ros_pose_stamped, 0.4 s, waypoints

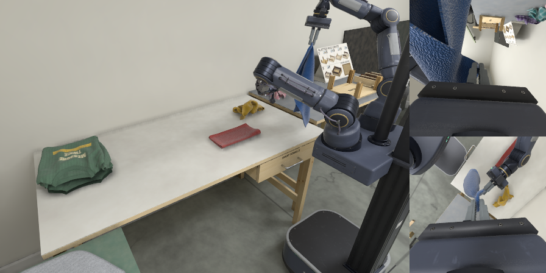R 435 -47 1325, 3 15 -99, 69 71 13, 7. L 499 -26 1097, -6 -99 -8, 100 -7 1, 4. Base. Camera -446 1163 1589, 74 -45 -50, -54 -84 -3
right_pose: {position: {x: 0.4346, y: -0.0470, z: 1.3254}, orientation: {x: -0.375, y: -0.924, z: -0.078, w: 0.014}}
right_gripper: {position: 0.0074}
left_pose: {position: {x: 0.4988, y: -0.0256, z: 1.0967}, orientation: {x: 0.537, y: 0.500, z: -0.494, w: 0.466}}
left_gripper: {position: 0.0043}
base: {forward: 0.0000, left: 0.0000, turn_left: 0.000}

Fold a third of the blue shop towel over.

right_pose: {position: {x: 0.4342, y: -0.0470, z: 1.3269}, orientation: {x: -0.374, y: -0.924, z: -0.078, w: 0.016}}
left_pose: {position: {x: 0.4992, y: -0.0253, z: 1.0956}, orientation: {x: 0.538, y: 0.503, z: -0.492, w: 0.465}}
left_gripper: {position: 0.0066}
base: {forward: 0.0000, left: 0.0002, turn_left: 0.000}
